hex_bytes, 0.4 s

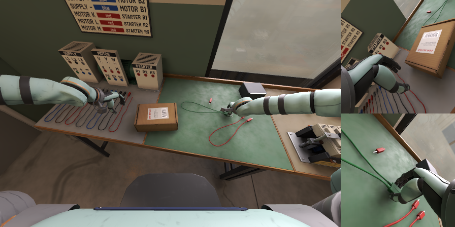R 352 564 419, 0 100 1, 36 -1 93, 20, tips 13 23 104, 18 55 105, 4 56 105. L -245 415 343, 0 100 1, -38 0 -92, 44, tips 13 -11 104, 18 -68 105, 3 -68 105. Base. Head 0 50. Camera 1437, 0 80 60, 100 0 0

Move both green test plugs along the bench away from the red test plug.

7C180C8658237F7802EFA800800800800800800800800800800800800800800800717800800800800800800800800800800800800800800
